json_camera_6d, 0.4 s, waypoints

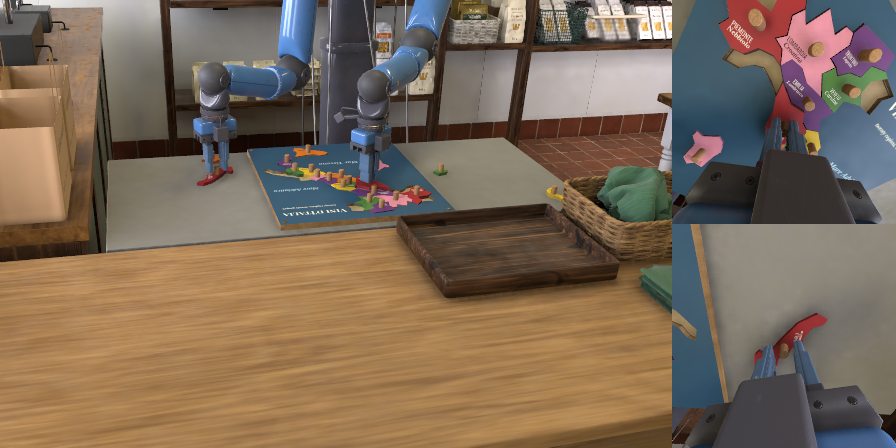R -299 -146 1873, -4 90 44, -85 20 -48, 28. L 80 -117 1821, -4 90 44, -68 30 -66, 12. Base. Camera 719, 4 -90 -44
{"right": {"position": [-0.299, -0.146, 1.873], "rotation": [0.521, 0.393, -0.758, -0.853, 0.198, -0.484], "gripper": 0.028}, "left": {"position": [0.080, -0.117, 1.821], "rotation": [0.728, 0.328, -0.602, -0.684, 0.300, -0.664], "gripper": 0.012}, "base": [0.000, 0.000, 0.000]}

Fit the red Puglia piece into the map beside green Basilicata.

{"right": {"position": [-0.298, -0.141, 1.876], "rotation": [0.521, 0.393, -0.758, -0.853, 0.197, -0.484], "gripper": 0.000}, "left": {"position": [0.078, -0.109, 1.824], "rotation": [0.718, 0.329, -0.613, -0.695, 0.293, -0.657], "gripper": 0.026}, "base": [0.000, 0.000, 0.000]}
